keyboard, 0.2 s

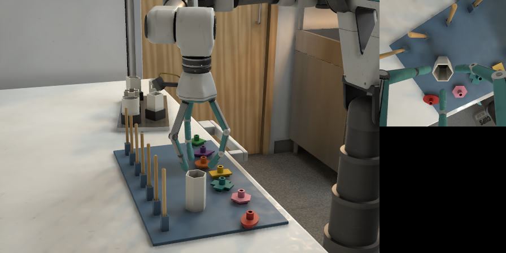R 15 443 996, 0 100 0, 68 0 73, 52, tips 0 -32 199, 28 16 200, -28 16 199. Base. Camera 1425, 0 34 94, 100 0 0

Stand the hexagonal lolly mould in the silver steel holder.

> d1 f18 w1
